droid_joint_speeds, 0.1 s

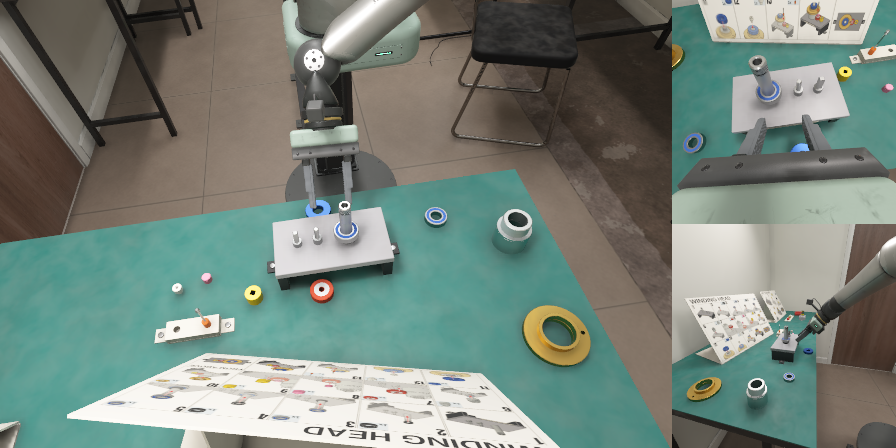R joints -48 68 -72 128 -49 -58 -96, 577 -73 89, 67 -5 -74, -8 -100 0, 51. Torso joints 496. Base. Camera 1053 -98 643, -61 4 -80, 14 99 -6

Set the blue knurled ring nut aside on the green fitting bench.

[0.00, 0.11, 0.12, 0.38, 0.30, -0.07, -0.19, 0.54, 0.000, 0.000, 0.000, 0.00]
